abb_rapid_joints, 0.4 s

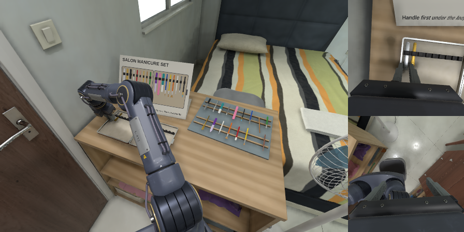R joints 24 -25 26 104 -9 98 -2, 240 -259 322, 0 0 -100, 0 -100 0, 110. L joints 93 43 -35 54 48 69 -80, -74 793 28, 17 17 -97, 73 -68 0, 16. Torso joints 442. Base. Head 67 44. Camera 1 77 659, 28 66 -70, 92 -39 0
T_ROB_R: MoveAbsJ [24.5,-24.7,26.3,104.2,-9.4,98.1,-1.7], vmax, fine, tool0;
T_ROB_R: g_MoveTo 110.0;
T_ROB_L: MoveAbsJ [93.2,43.4,-34.8,53.6,48.3,68.8,-80.4], vmax, fine, tool0;
T_ROB_L: g_MoveTo 16.4;
Set_torso [442.0];
Set_base [0.0,0.0,0.0];
Set_head [67.2,44.3];

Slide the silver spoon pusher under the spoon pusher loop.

T_ROB_L: MoveAbsJ [89.2,38.3,-36.5,59.9,46.8,67.8,-75.0], vmax, fine, tool0;
